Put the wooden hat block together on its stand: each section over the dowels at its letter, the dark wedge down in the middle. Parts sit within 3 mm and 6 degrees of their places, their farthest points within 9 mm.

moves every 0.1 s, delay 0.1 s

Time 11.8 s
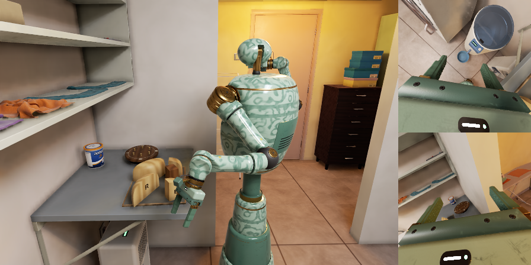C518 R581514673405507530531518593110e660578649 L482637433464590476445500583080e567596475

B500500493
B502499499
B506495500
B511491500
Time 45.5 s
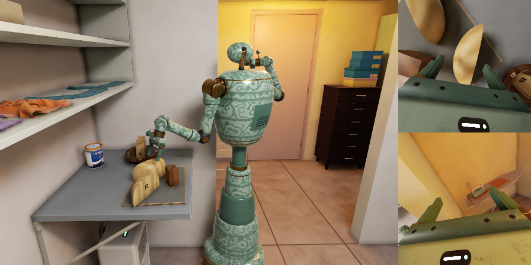C518 R584514767406507534535518592110e661578741 L431642580474594478437501577091e506621617

L497520497500499499500
L494529493
L491534492e508501477
L492528493
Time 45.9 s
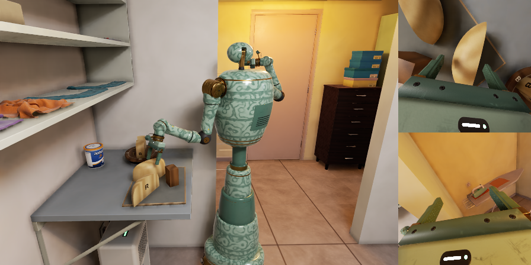C518 R584514767406507534535518592110e661578741 L430650579475594477436501577091e508622613

L495518495
L497510497
L498505499
L499502500
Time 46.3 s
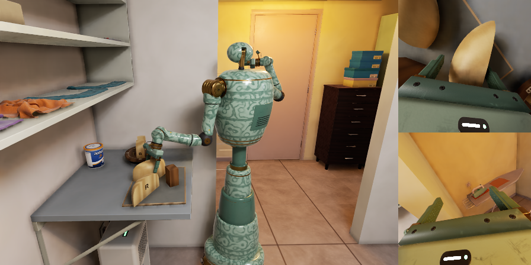C518 R584514767406507534535518592110e661578741 L427660577475594477436502577091e509622607

hold
hold
L501500500500500500460
L501500500500500500460
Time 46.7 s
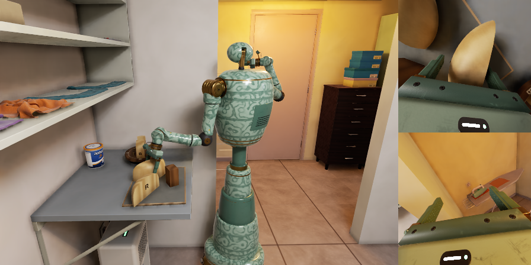C518 R584514767406507534535518592110e661578741 L427660577475594477436501577091e509622607

L500500500500500500472
hold
hold
hold
L500489499
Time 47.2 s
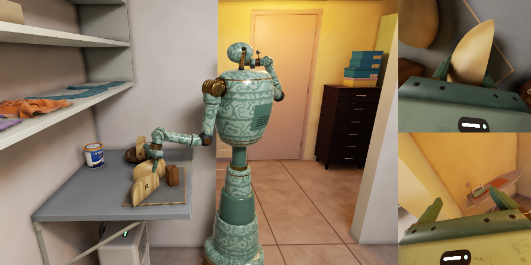C518 R584514767406507534535518592110e661578741 L427660577475594477436502577058e509622607

L497477501500502501500
L486467508500510501500
L475462515500518501500
L464467520499525502500
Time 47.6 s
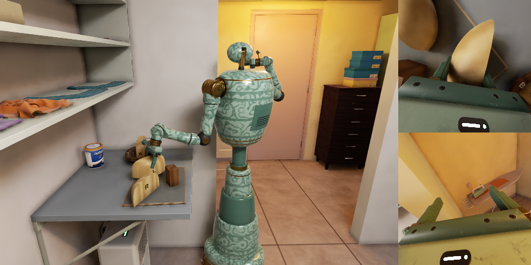C518 R583514767406507534535518592110e661578741 L426654577474594478438501579058e506621609

L456476524498531503500e472491482
L453483526497533503500
L454487528497533503500
L456488532497534503500
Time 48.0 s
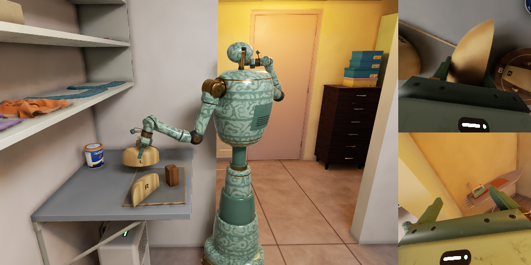C518 R583514767406507534535518592110e661578741 L407642589464593491481503598058e493617603

L458488535497534502500
L463489539497533501500
L467489543498533500500
L472489547499534498500
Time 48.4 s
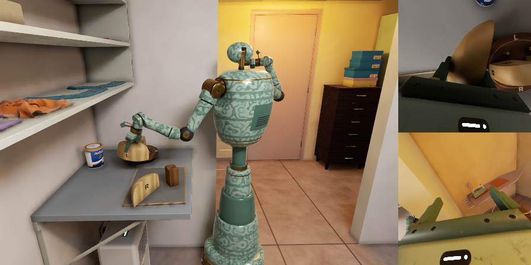C518 R583514767406507534535518592110e661578741 L388638604462592506532507594058e478609598

L478489549500534497500
L483489551501533496500
L488490552501533496500
L491494553501533497500
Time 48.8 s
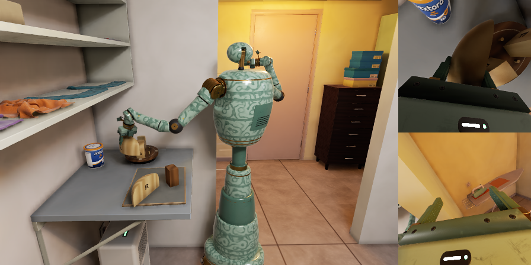C518 R583514767406507534535518592110e661578741 L378635626475594523575504566058e463597603

L494499553501532497500
L498508546501526498500
L502516536501519499500
L504517522500511500500
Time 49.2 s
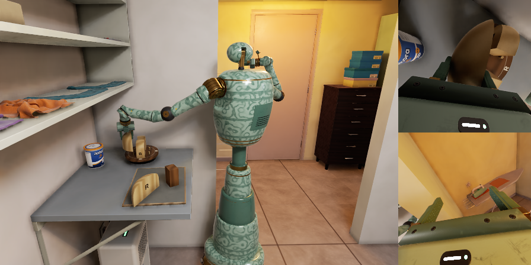C518 R583514767406507534535518592110e661578741 L376635646491594532596499528058e451581617

L505512508
L504507502
L502503501501500500500
L501500501
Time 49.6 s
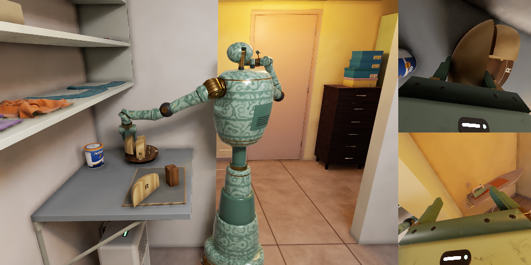C518 R583514767406507534535518592110e661578741 L378643653496594533599499515058e450577621

L501499501
hold
hold
hold
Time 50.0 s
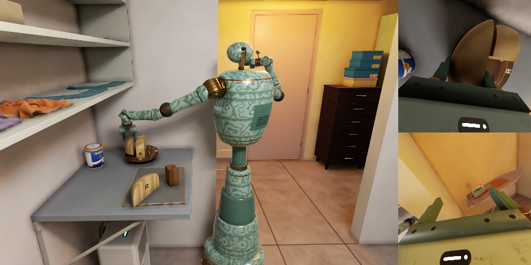C518 R583514767406507534535518592110e661578741 L378643654496594534599499515058e450577621

hold
hold
hold
L501497499
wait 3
L505498502
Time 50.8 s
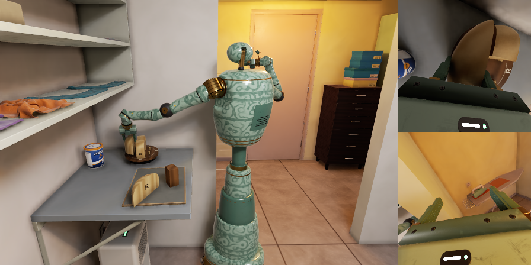C518 R583514767406507534535518592110e661578741 L378643654496594534599499515058e450578621

L510498504500501501500
L512499504500501502500
L510499502
L506500501
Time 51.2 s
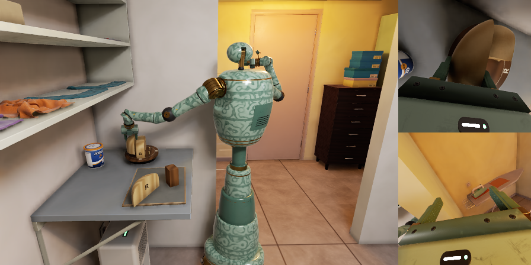C518 R583514767406507534535518592110e661578741 L381643655495594533599501514058e454586619

L502502500
L501504500
L501504500
L501506500
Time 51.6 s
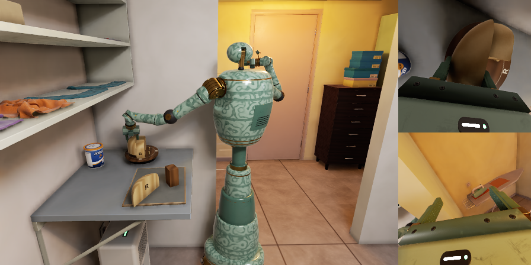C518 R583514767406507534535518592110e661578741 L382645655494594534599501514058e455588618

L502508500
L502511500
L503517500
L503521500
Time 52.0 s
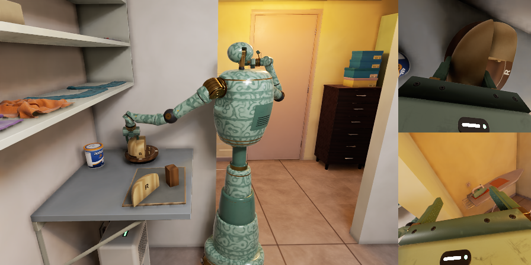C518 R584514767406507534535518592110e661578741 L382647655494594534599502514058e455587619

L504524499
L505520499
hold
L505515500
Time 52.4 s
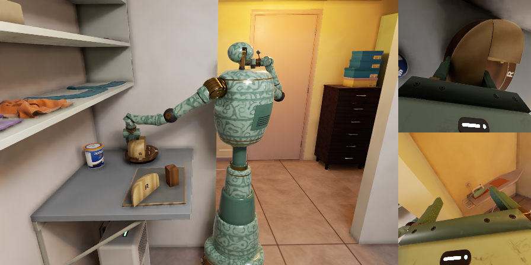C518 R584514767406506534535518592110e661578741 L382650656493594535599502515058e455587619

hold
hold
L503506500499500499500
L501501500500500500520
